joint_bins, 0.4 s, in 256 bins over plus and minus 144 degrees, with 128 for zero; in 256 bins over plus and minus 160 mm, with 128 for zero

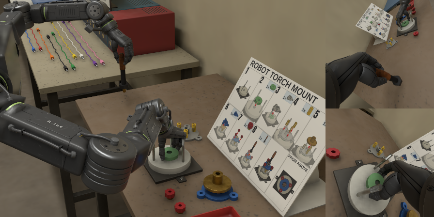R joints 71 40 -88 104 53 -52 36, 525 -60 45, -1 0 -100, 79 61 -1, 48, tips 13 7 105, 20 68 106, 5 68 105, -8 35 47, -18 35 43. L joints 101 87 -97 109 104 -58 -21, 463 360 190, 0 0 -100, -76 65 0, 15, tips 11 -24 105, 18 -52 106, 3 -50 105, -10 -45 102, -23 -46 92. Torso joints 706. Base. Camera 260 -1041 715, 22 86 -46, 97 -25 -2

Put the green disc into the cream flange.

128 128 128 128 128 128 128 107 128 128 128 128 128 128 128 128 128 128 128 128 128 128 128 128 128 128 128 128 128 128 0 129 128 127 128 128 128 128 128 128 128 128 128 128 128 128 128 128 128 128
